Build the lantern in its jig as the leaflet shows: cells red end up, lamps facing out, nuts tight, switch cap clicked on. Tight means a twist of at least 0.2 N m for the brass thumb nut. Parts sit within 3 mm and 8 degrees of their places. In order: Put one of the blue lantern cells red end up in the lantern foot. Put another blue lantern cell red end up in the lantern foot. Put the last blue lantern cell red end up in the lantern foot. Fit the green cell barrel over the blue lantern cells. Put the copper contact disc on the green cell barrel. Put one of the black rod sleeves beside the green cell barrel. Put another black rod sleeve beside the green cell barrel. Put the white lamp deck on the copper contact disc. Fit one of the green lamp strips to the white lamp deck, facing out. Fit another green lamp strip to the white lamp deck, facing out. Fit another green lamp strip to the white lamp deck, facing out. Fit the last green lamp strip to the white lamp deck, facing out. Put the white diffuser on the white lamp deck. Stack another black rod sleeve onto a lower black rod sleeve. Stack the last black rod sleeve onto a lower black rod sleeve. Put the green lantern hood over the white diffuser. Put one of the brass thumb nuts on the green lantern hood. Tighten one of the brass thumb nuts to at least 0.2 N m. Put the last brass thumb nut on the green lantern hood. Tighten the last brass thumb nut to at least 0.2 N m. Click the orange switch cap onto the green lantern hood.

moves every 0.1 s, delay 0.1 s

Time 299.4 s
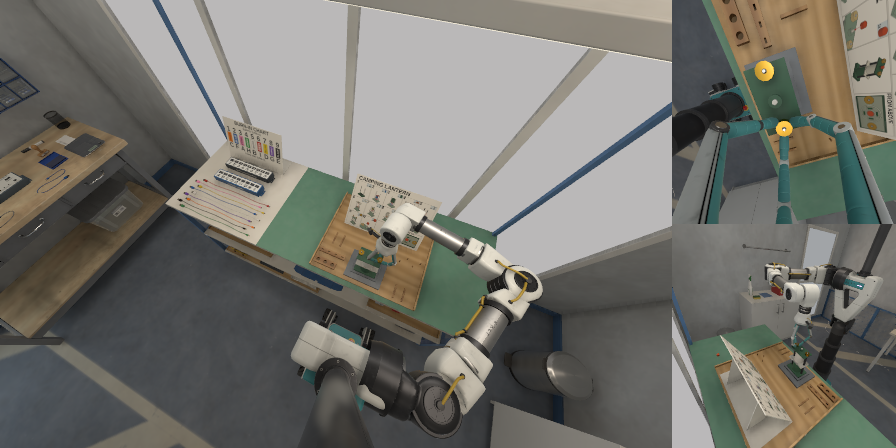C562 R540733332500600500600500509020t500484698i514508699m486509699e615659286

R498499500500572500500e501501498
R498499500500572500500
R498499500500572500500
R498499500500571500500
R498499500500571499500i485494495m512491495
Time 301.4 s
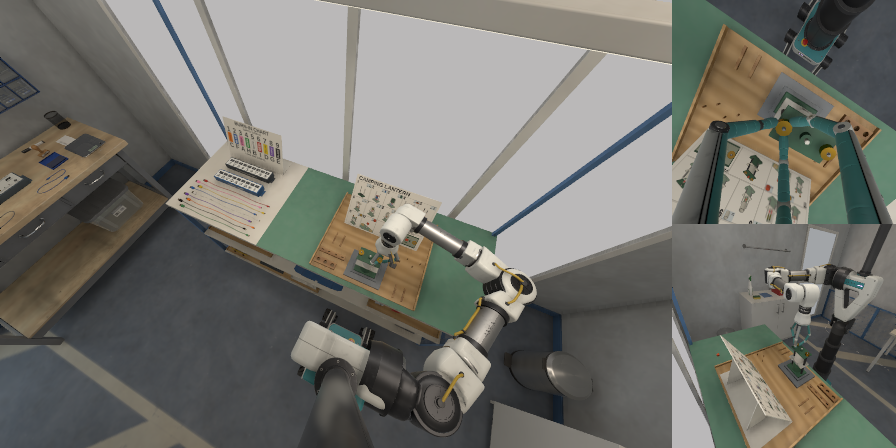C562 R540733333500600500408499540020t500483698i514507699m486507699e615664285

hold
Rt500504499i492497498m506497498
Rt500501500i500500501m500500501
Rt500499500i501501500m499501500
Rt500499500i501501500m499501500
R498499499t500498499i501501499m498501499
Rt500498500i502501500m498501500
Rt500498500m498501500
Rt500499500
R499499499500489499500i502502500m498502500
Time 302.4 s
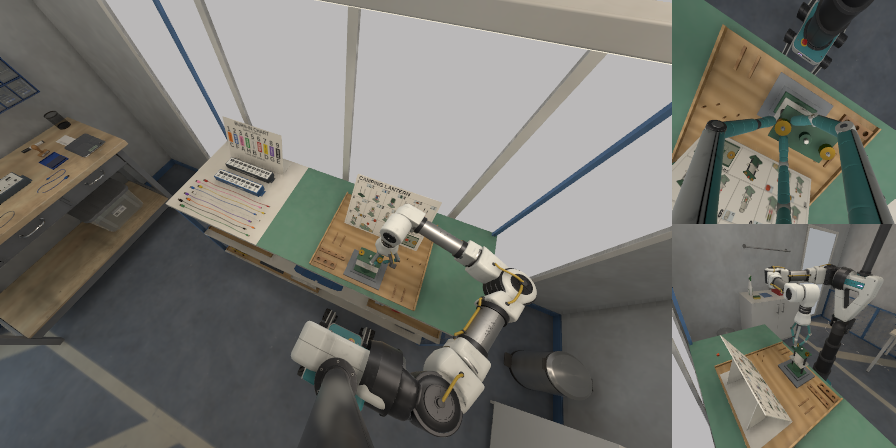C562 R540733332500600500408499539028t500479699i517509699m483509699e615664285

R499498500500468499500t500500501
R499498500500448500500t500499501
R498497500500437500500
R499498499500433500500
R499497499500432500500
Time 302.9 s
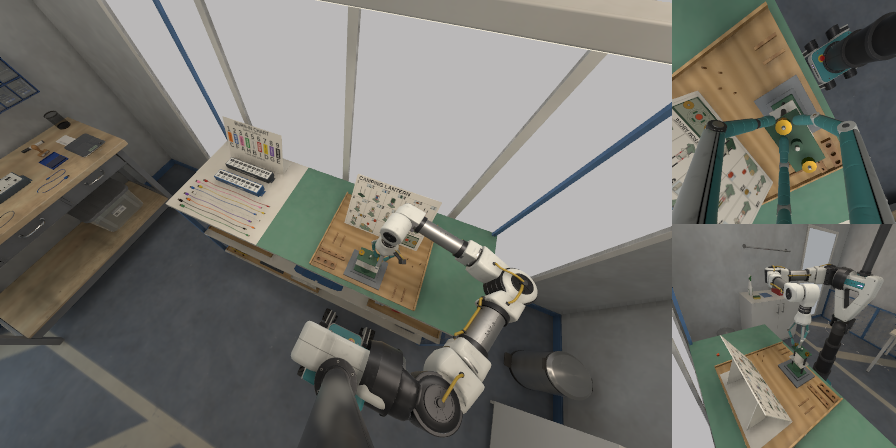C562 R540733332500600500403500474031t500478699i519511699m481511699e615663285

R499498499500432500500
R498498499500432500500e503494498
R498498499500432500500
R498498499500432500500
R498498500500432500500
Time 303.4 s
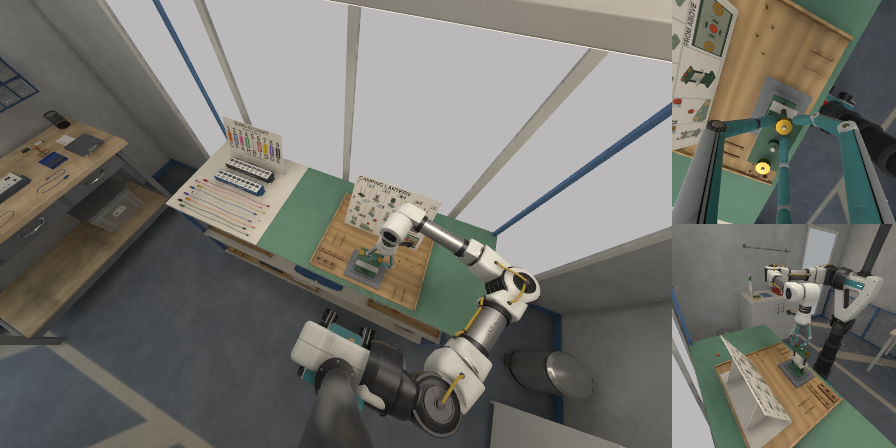C562 R540732332500600499477499403031t500478699i519511699m481511699e615660285

R499499500501432500500
R499499500501432500500
R499499499500432500500
R498499499500432500500
R498499499500432500500e502496498
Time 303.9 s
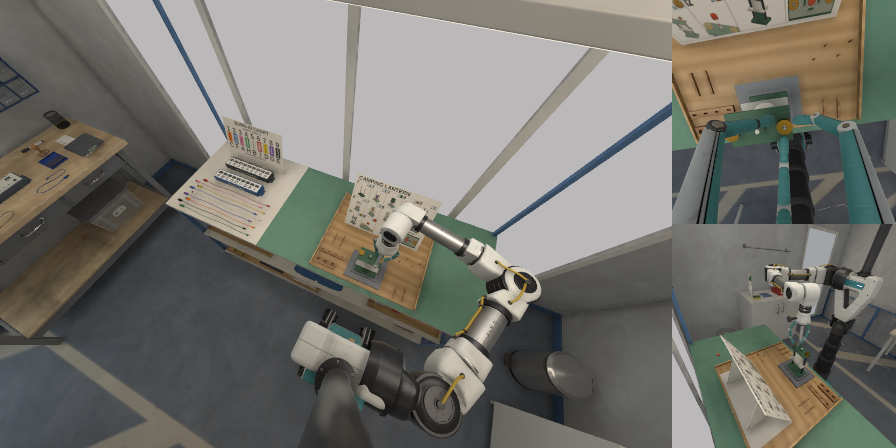C562 R540732332500600500561500421031t500478699i519511699m481511699e615660286

R498499500500432500500
R499499500500432500500
R499499500500432500500
R499499500500432500500
R499499499500432500500
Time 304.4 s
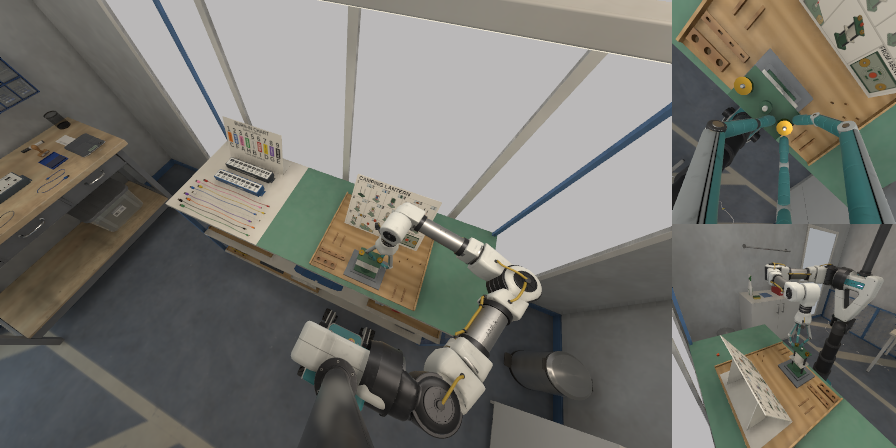C562 R540732332500600500600500506031t500478699i519511699m481511699e615659286

R498500499500432500500
R498500499500432500500
R498501500500432500500e502498498
R498501499500432500500
R499501499500432500500
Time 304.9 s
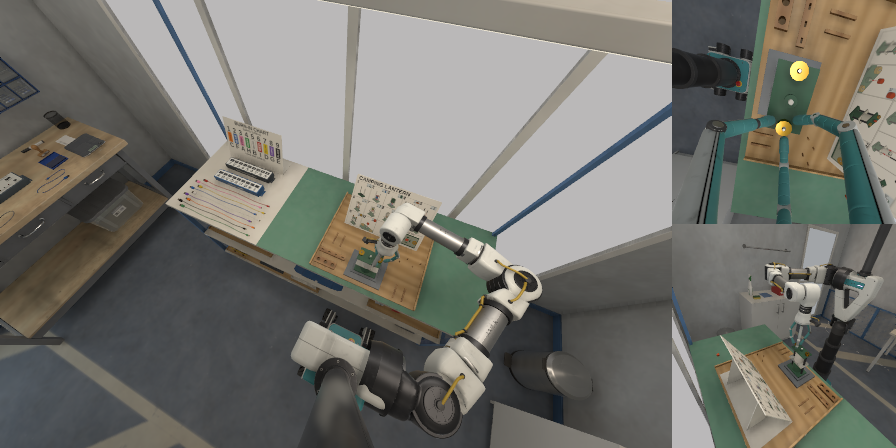C562 R540733332500600500550500587031t500478699i519511699m481511699e615658286

R499500499500444500500
R499499500500465500500
hold
hold
R498499499500499500500
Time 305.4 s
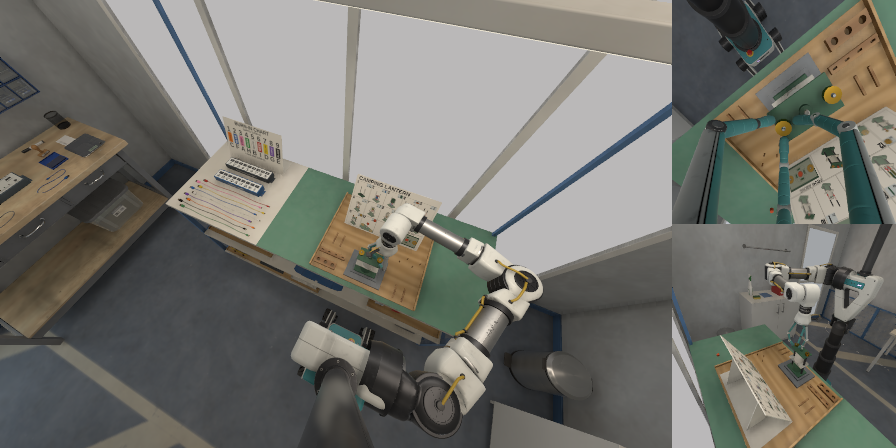C562 R540733332500600500502500600031t500478699i519511699m481511699e615658286

hold
Rt500505500i496498500m504498500
hold
Rt500505500i496498500m504498500
Rt500503499i496498499m504497499
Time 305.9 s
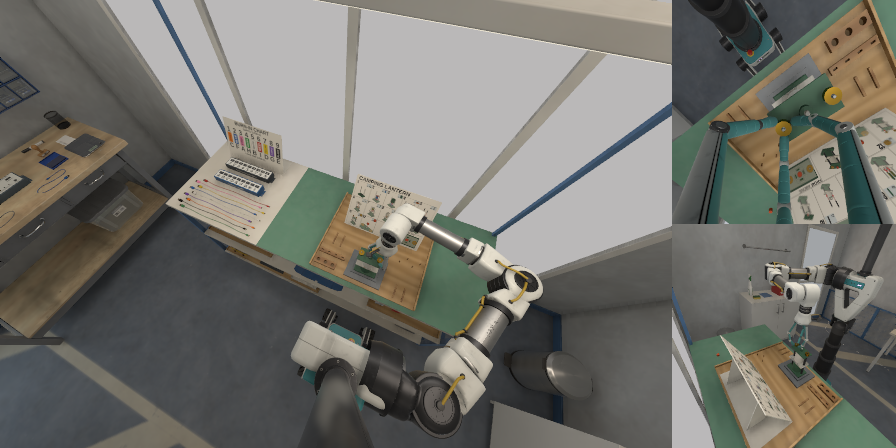C562 R540733332500600500502500600023t500483699i515509699m484509699e615658286

Rt500509497i489494496m511493496
Rm511493496
Rt500509497i488493496m513492495
Rt500510497i487493496m514492495
hold
Ri487494495
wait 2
R499499500500522500500t500509497i489495496m513492495
R499499500500543500500
R499499500500560500500e502500498
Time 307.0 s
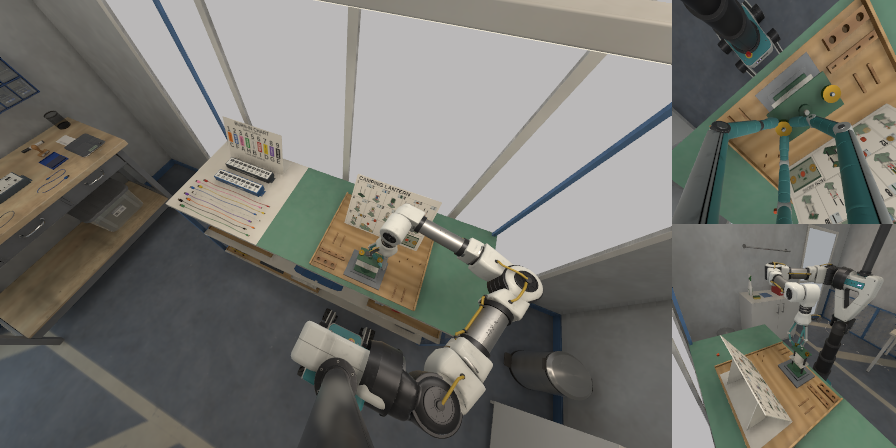C562 R540733332500600500521500598019t500484699i514507699m486509699e615658286

R498499500500565500500i487495495m513491495
R498499499500567500500
R498499499500567500500
R498499499500567500500
R498499499500567500500t500510497i486494495m514490494
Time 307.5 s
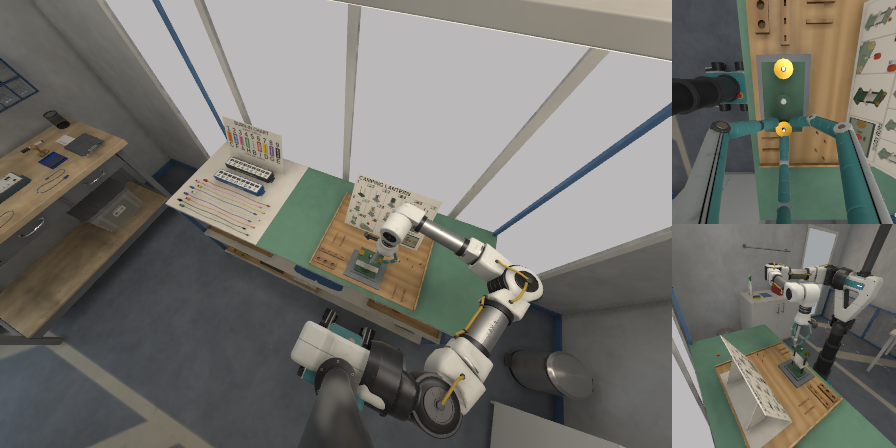C562 R540732332500600500592500540019t500485698i514508699m486509699e615658285

R498499499500567500500
R498499499500567500500i485494495m515489494e500501499
R498499499500567500500t500511496i483492494m517488493
R498499499500567500500t500513496i481491493m519487492
R498500499500567500500i480491492m519486491
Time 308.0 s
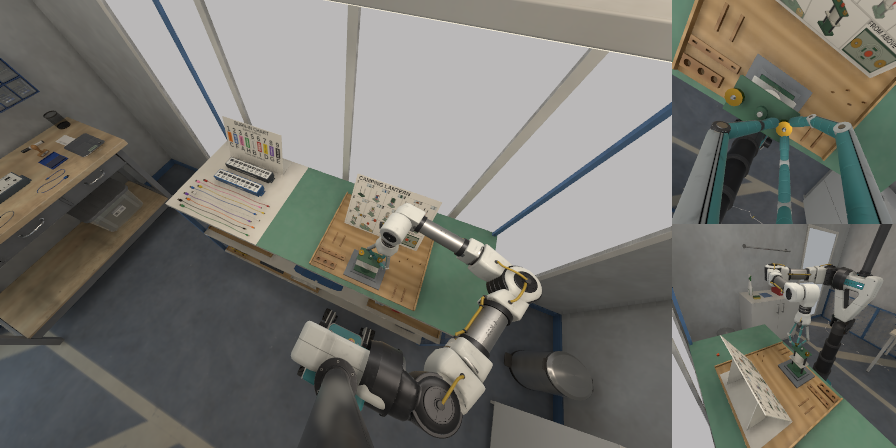C562 R540733332500600500585500447019t500485698i514507699m486509699e615659285

R498499499499566500500
R498499499499563500500i479492492
R497499499500559500500
R497500500500556499500i478494492m517485492
R497500499500555500500e500500499
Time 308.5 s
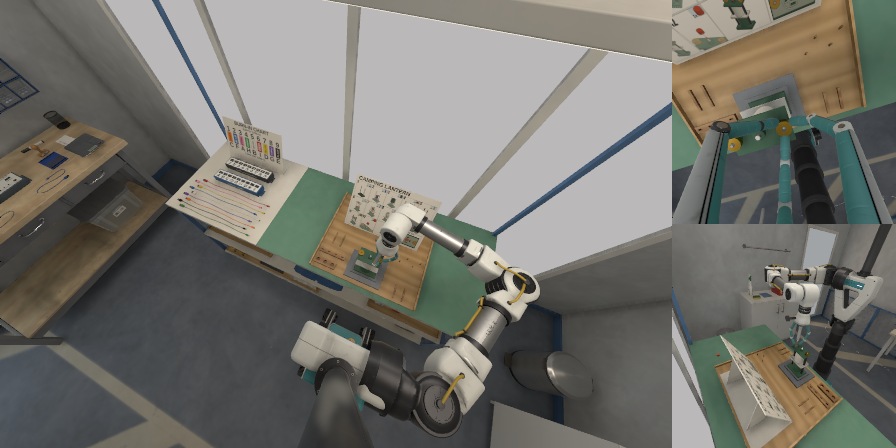C562 R540733332500600500504500400019t500485698i515506699m487510698e615661285

R497500500500555500500
R498500500500552500500
R498500500500537500500t500514495i477494492m513483493
R498500500500520500500
hold
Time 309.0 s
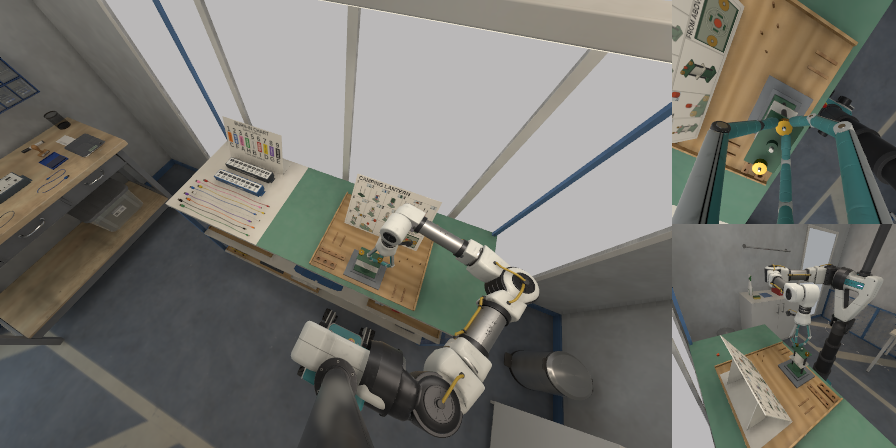C562 R540733332500600500452500412019t500484698i515507699m489510698e615661285

Rm512482493
hold
Ri477495492m511481493
Rt500507498i488497496m506491497
Rt500501500i500500501m501500500
Rt500499500i501500500m499501500
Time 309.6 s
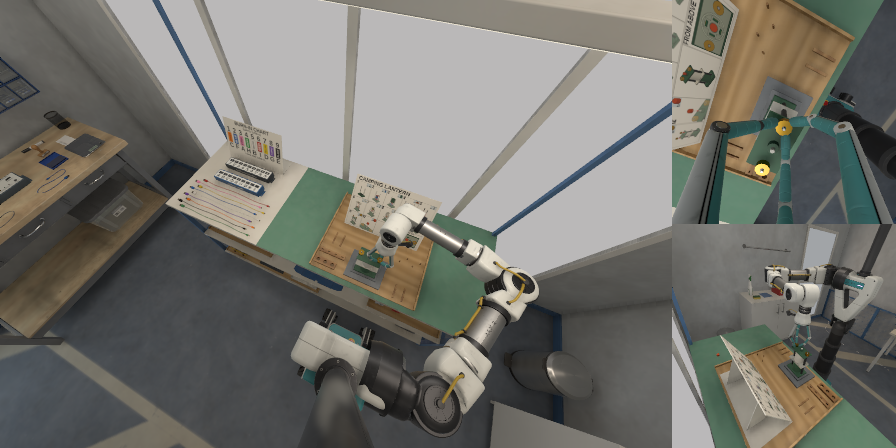C562 R540733332500600500451500413019t500484699i515508699m489510698e615662286

Rt500498500i501500500m498501500
Rt500498500i501501499m497500500
R499499499t500498500i501501500m497501500
Rt500497500i503502500m497502500
Rm497501500
Rt500497500i502502500m496500500
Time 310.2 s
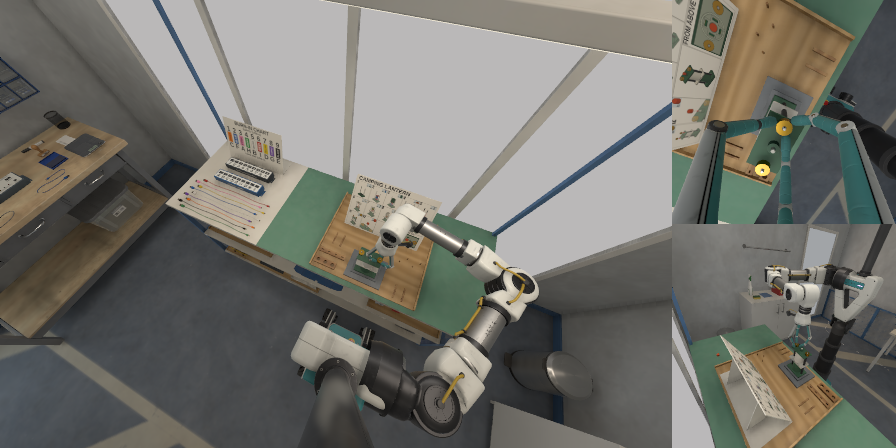C562 R540733332500600500450500413028t500480699i519510699m485513698e615662285

Rm496499501
R498499499500489500500t500498501i501501500
R498498499500469500500m498500501
R498498499500451500500
R499498500500440500500
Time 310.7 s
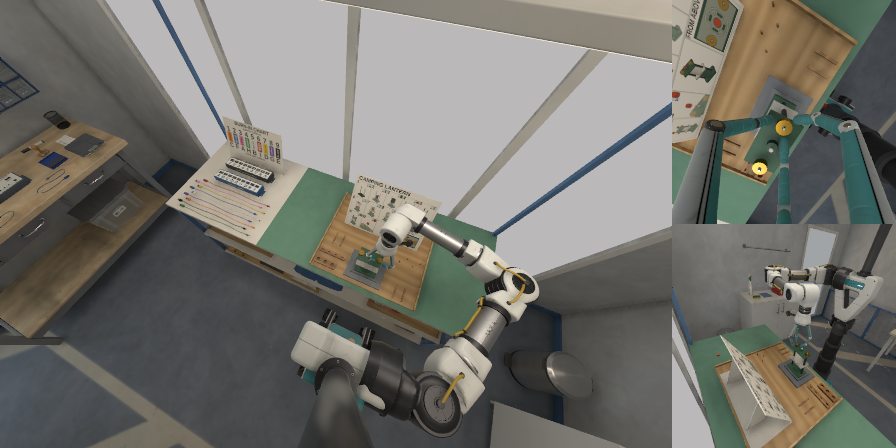C562 R540733332499600500468500405034t500476700i521511699m480512699e615661285

R499498500500436500500
R499498500500435500500
R498498499500435500500
R498499499500435500500
R498500499501446500500
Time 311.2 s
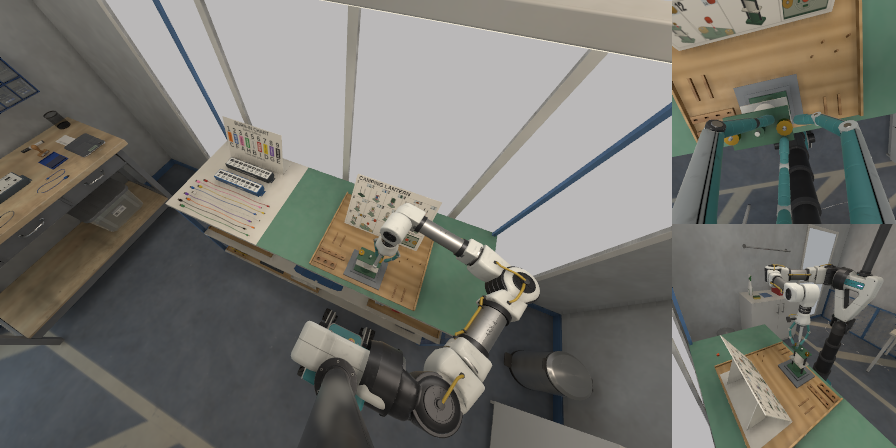C562 R540733332500600499563500422035t500476700i521511699m480512700e615661286

R499500500501466500500
Re503496497
R499499499500496500500
hold
R498499499
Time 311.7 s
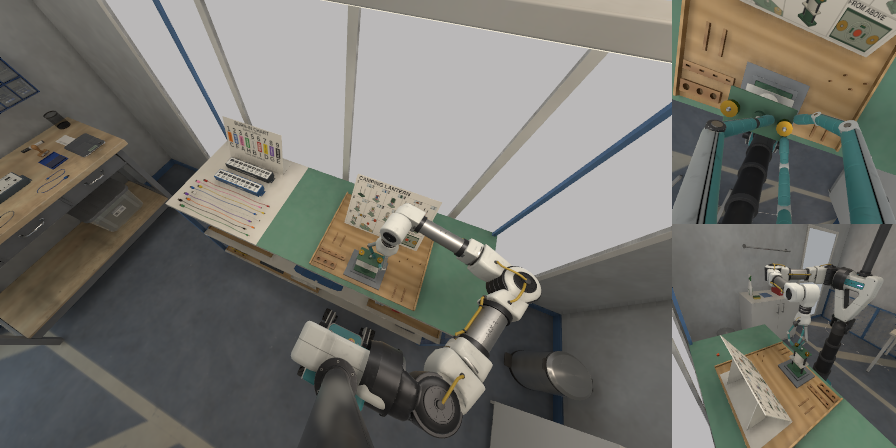C562 R540733332500600500583500444035t500476700i521511699m480512700e615659285

Rt500505500i496498500m504497500
hold
Rt500506500i496498500m504497500
Ri496498500m503498500
Rt500505498i494497498m507496498
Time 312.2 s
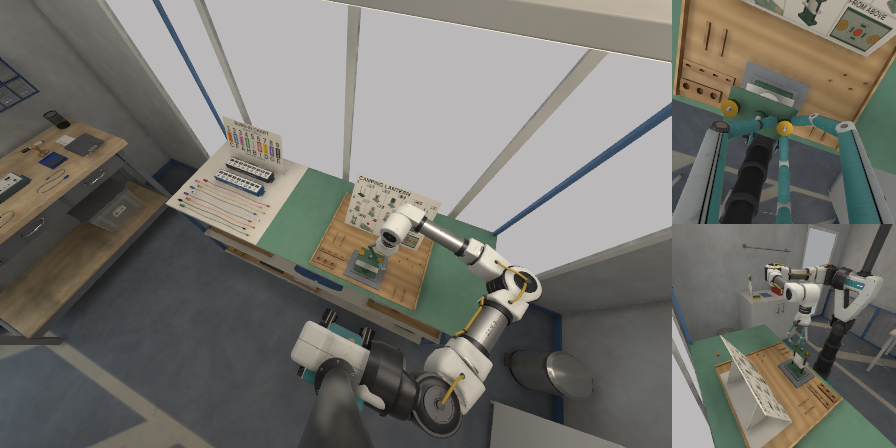C562 R540733332500600500583500444023t500483700i516509699m484509700e615659285

Rt500511496i486492495m515492495
Rt500516494i480489492m520489491
hold
Rt500509497i487492495m513493495
hold
Rt500510497i486491495m514493495
Ri485491495m515493495
Ri485491494
hold
R499499500500502500500
R499499500500510500500
R499499500500519500500t500509497i486492495m514494495
R499499500500526500500
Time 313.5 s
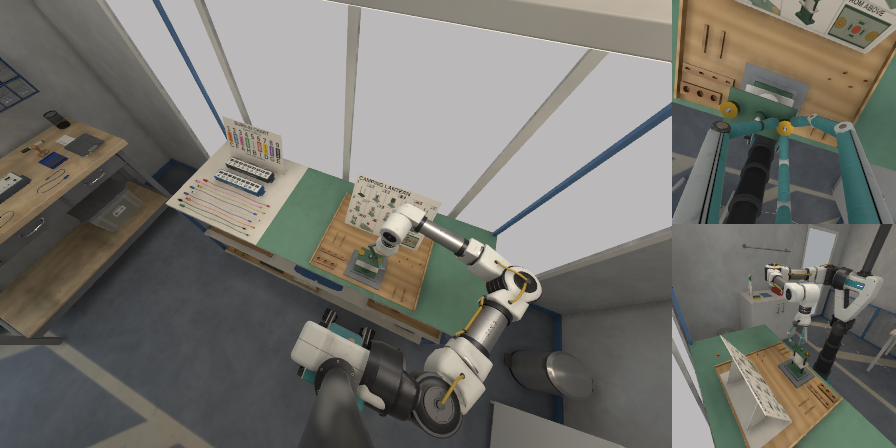C562 R540733332500600500577500437019t500485698i515508699m487508699e615659285

R499500499500529500500
R500500499500530499500t500511497i482493494m513490495
R500500499500529499500t500513496i478494493m513488494
R500500500500521499500t500515495i475494491m514485493
Ri477497492m515483492
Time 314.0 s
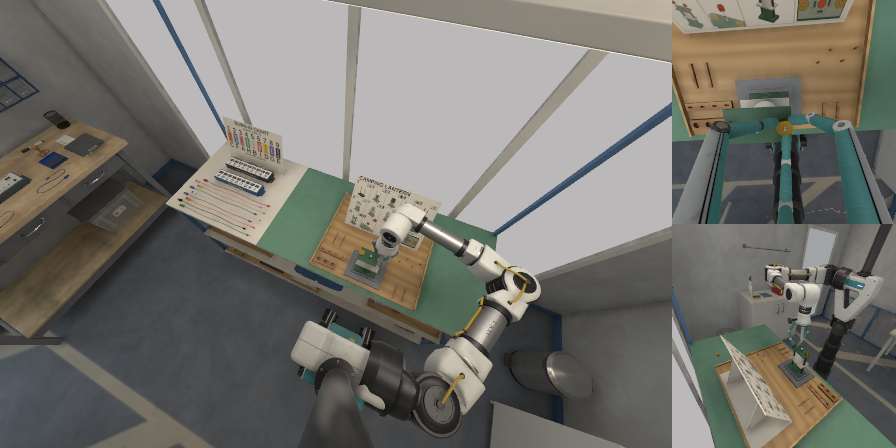C562 R541733332500600500547500412018t500485698i515503698m488511699e616660285

Rt500513496i480499494m514483493
Rt500512496i481501494m512482493
Ri481502494m511482493
Rt500511497i481503495
R499500499500505500500t500512496i480503494m511481493
R498500499500514500500t500513496i478503494m513479492
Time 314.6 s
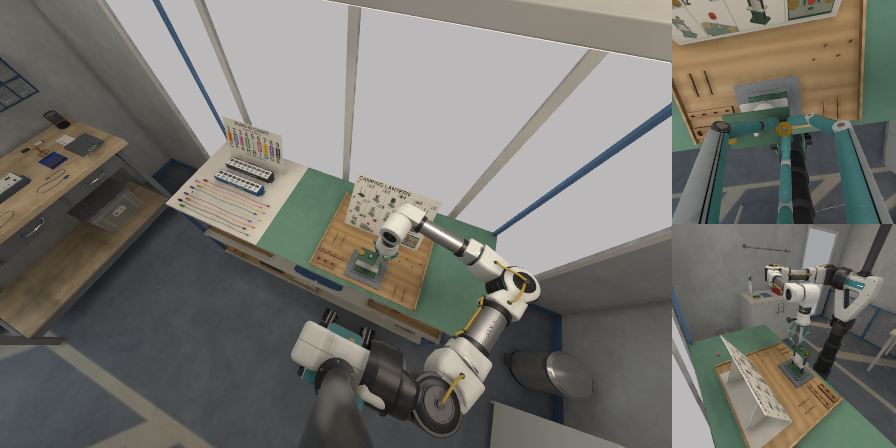C562 R541733332500600500543500410018t500485698i515504698m487511699e615660285

R498500498500517500500
Ri477503493m514478491
R498500499500506500500m513478492
Ri477504493m512478492
Rm512477492
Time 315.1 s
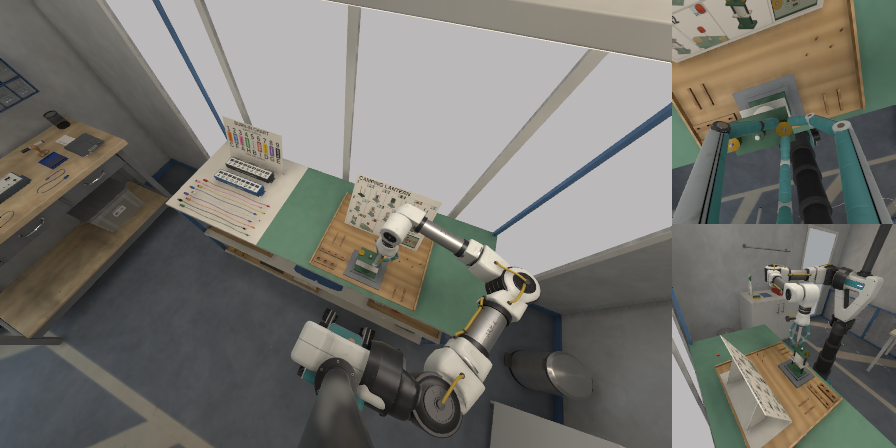C562 R541733332500600500529500404018t500485698i514505698m487510699e615661285

R498500499
R498500499500502500500
R498500499500507500500t501514495i477503493m515478491
R498500499500513500500
R498500499500517500500
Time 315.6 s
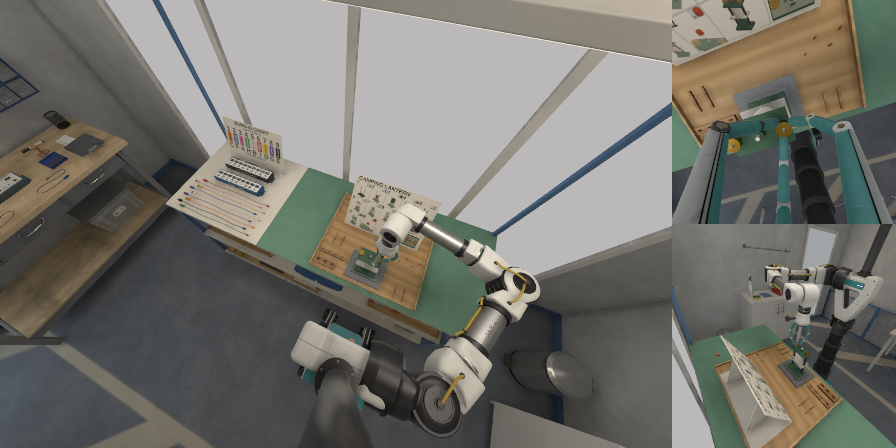C562 R541733332500600500524500403018t500485698i514505698m485508699e615661285

R498500499500518500500t500515495i475503492m517477490
R497500498500514500500t500516495i473503492m519476489
Ri473503491m518476489
hold
R498500499t500515495i474503492
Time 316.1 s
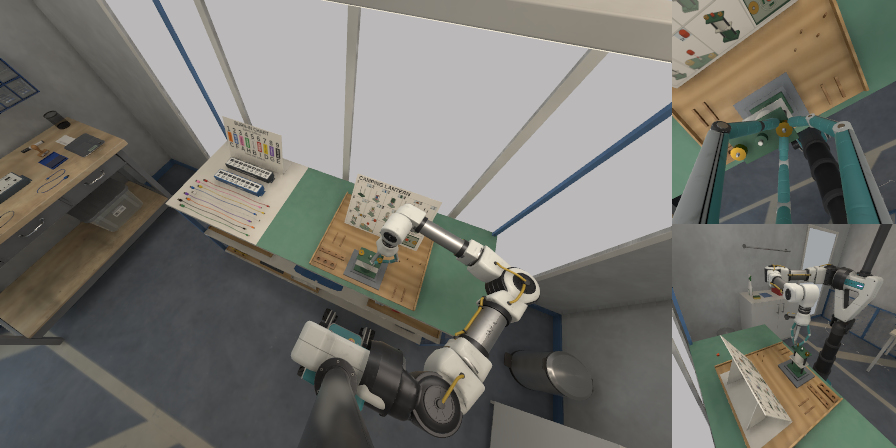C562 R541733332500600500507500400018t500486698i514505698m485508699e615661285

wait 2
R498500499500506500500
R498500499500512500500
R497500499500517500500i475503492m517476489
R497500500500518500500
R497500500500513500500
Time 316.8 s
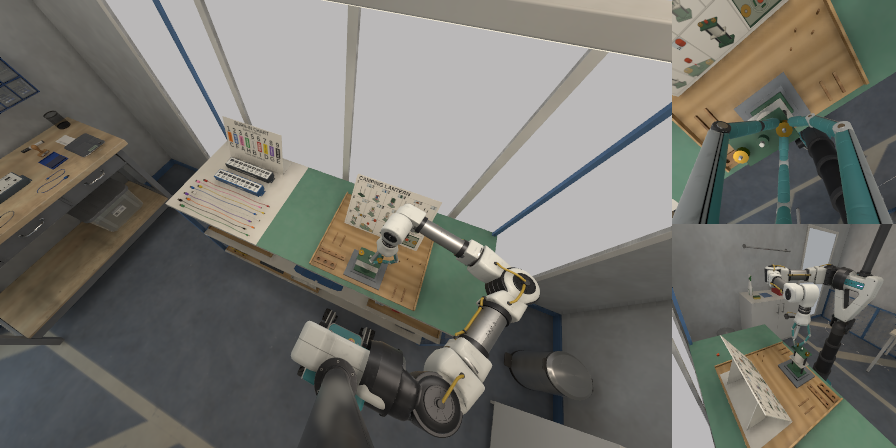C562 R541733332499600500495500400018t500486698i514505698m485508699e615662285

hold
hold
hold
R497500499500510500500
R497500499500517500500
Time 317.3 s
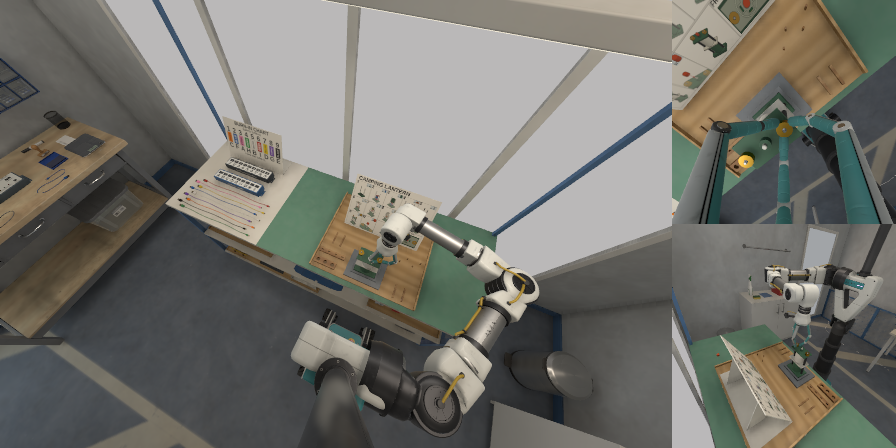C562 R540733332499600500486500401018t500486698i514505698m485508699e615662285

R497500499500517500500
hold
hold
hold
hold
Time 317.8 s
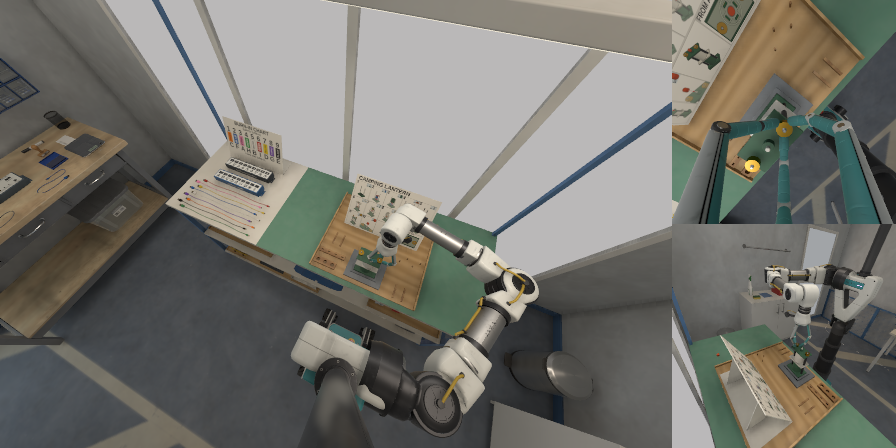C562 R540733332499600500471500404018t500486698i514504698m485509699e615662285

Rt500507498i489499497m510489496
Rt500501500i500500501m500500501
Rt500499500i501501500m499500500
Rt500499500m497500500
Rt500498499i500503499
Rt500498500i501503500m497501500
Rt500494500i503506500m496502500
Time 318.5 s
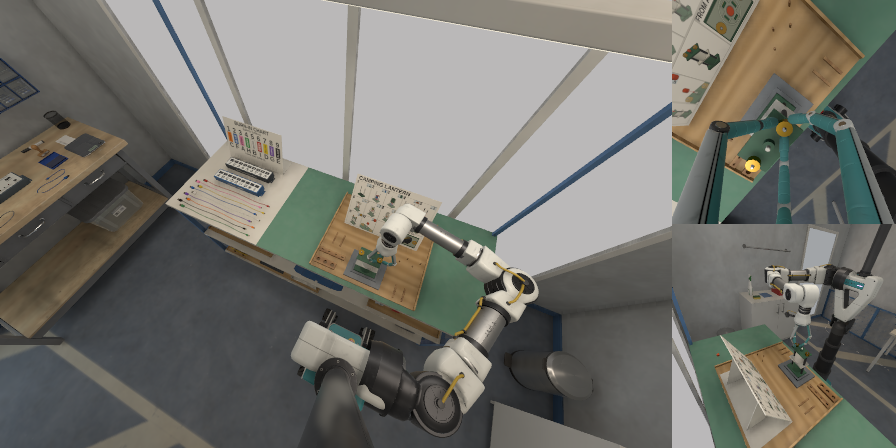C562 R540733332499600500470500405024t500482698i518505698m483510699e615662285

Rt500493501i504508501
Ri503506501
Rt500498501i501502501
R499496500
R499489500m499500500
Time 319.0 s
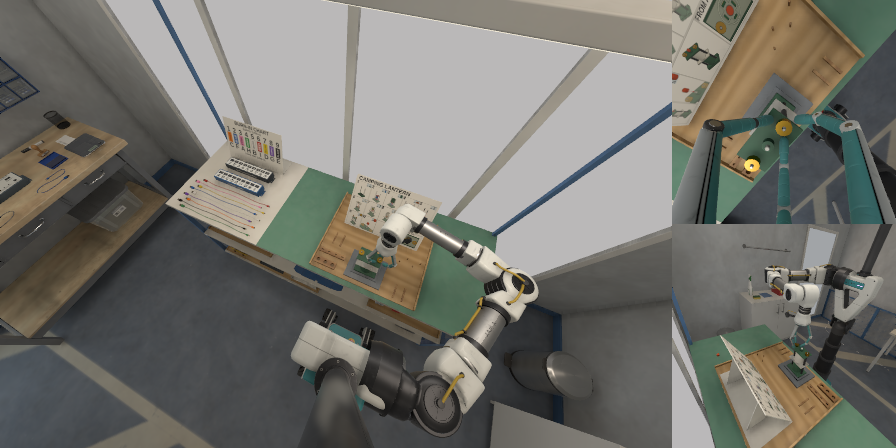C562 R540733332499600500470500405036t500475699i521512699m480512699e615662285

R504480501
R512473502
R526469505t500501500i499500500m501500500e515481483
R540469508t500506498i493496498m507496498
R551471510t500502500i498499500m501499500
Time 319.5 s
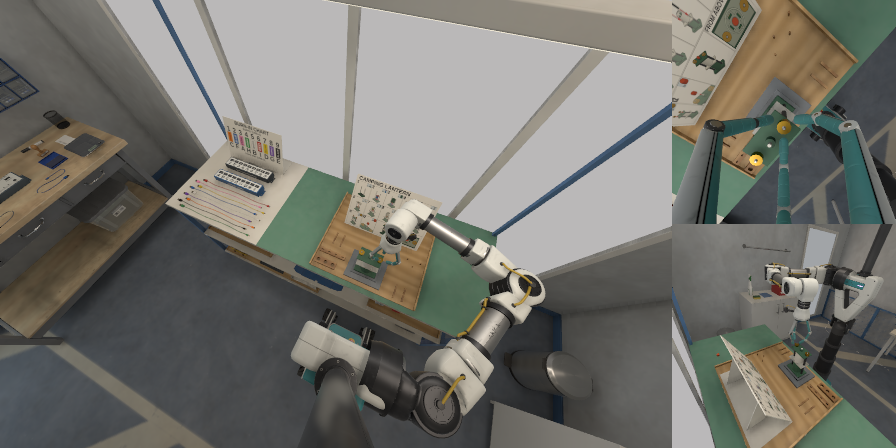C562 R546724333499600500470500405035t500476699i521512699m479512699e619656281

R557473512t500503499i496498499m504498499
R559476513t500509498i489494497m511494497
R560479513t500501500i498499500m502499500
R561481513500500499500t500507499i491495498m509495498
R561483513t500494502i508504503m493504503
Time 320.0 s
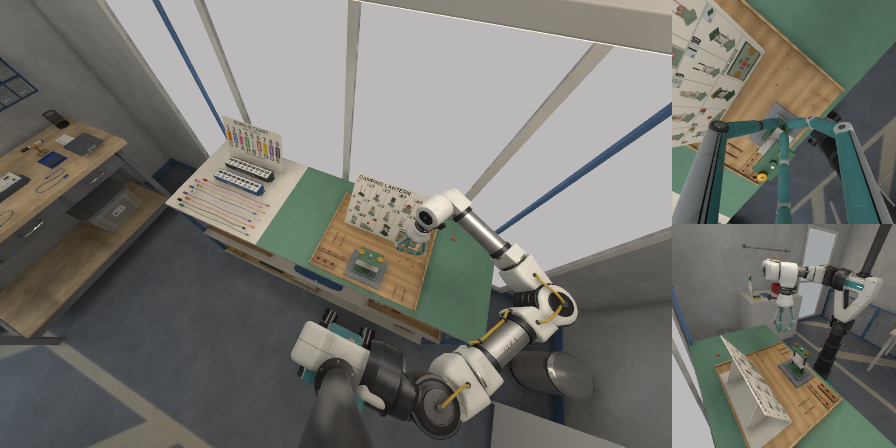C562 R570713339499600500470499405016t500483698i512507697m488507697e626651269

R561484513
R562486513
R562486513e507492485
R563488513m499501500
R562488513
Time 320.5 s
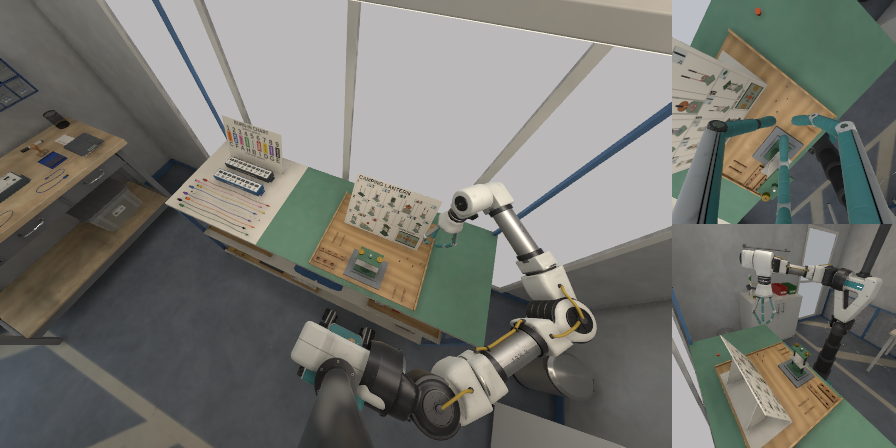C562 R596708344499600500470499405028t500479699i518510700m483510700e629649263

R562491513
R563492513
R563494513
R560498512
R554501511
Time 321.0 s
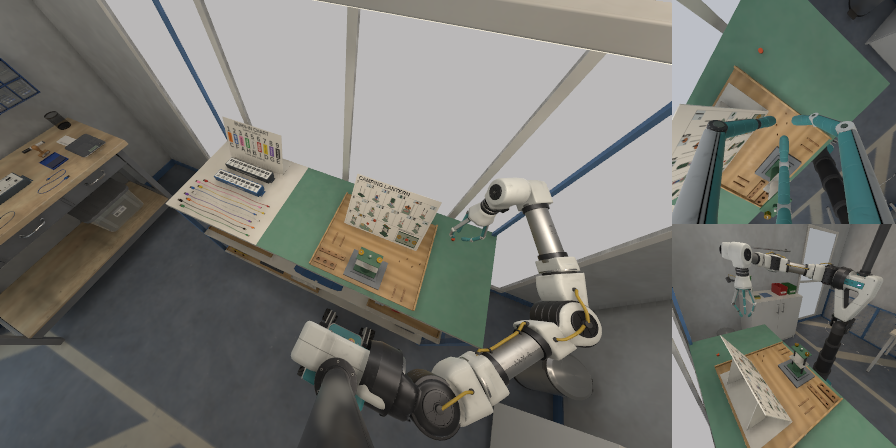C562 R623706350499600500470499405029t500479699i518510700m482511700e629648263

R544504509
R532506506
R520508504
R511509502
R505507501
